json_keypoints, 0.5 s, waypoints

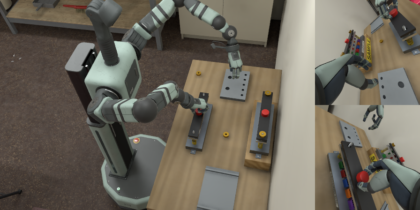R 438 -10 137, -1 1 -100, 86 51 0, 26, tips 13 20 105, 20 59 106, 6 57 105, -8 34 52. L 558 233 165, 0 0 -100, -50 86 0, 36, tips 12 -15 104, 21 -64 106, 6 -64 106, -8 -34 55. Base. Camera 685 -955 1461, -27 56 -78, 95 28 -13
{"right": {"points": [439.4, -11.5, 257.0, 418.1, -21.3, 137.1, 457.5, 1.8, 137.0], "thumb": [13.1, 19.6, 104.6], "index": [19.9, 58.7, 105.7], "middle": [5.7, 57.0, 105.3], "ring": [-8.3, 34.1, 52.1]}, "left": {"points": [557.7, 232.6, 285.0, 544.0, 257.1, 165.0, 572.2, 208.5, 165.0], "thumb": [12.1, -15.3, 104.3], "index": [20.5, -63.8, 105.8], "middle": [5.6, -64.3, 105.7], "ring": [-8.2, -33.6, 55.3]}, "base": [0.0, 0.0, 0.000]}

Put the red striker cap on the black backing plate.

{"right": {"points": [439.3, -11.8, 254.1, 419.6, -20.7, 134.2, 456.0, 0.5, 134.1], "thumb": [13.2, 22.4, 104.0], "index": [19.9, 56.7, 104.8], "middle": [5.2, 56.7, 104.2], "ring": [-8.3, 34.5, 51.8]}, "left": {"points": [557.5, 232.6, 285.0, 543.7, 257.3, 165.1, 572.1, 208.8, 165.0], "thumb": [12.1, -15.4, 104.3], "index": [20.5, -63.9, 105.8], "middle": [5.6, -64.4, 105.6], "ring": [-8.1, -33.7, 55.8]}, "base": [0.5, -0.4, 0.000]}
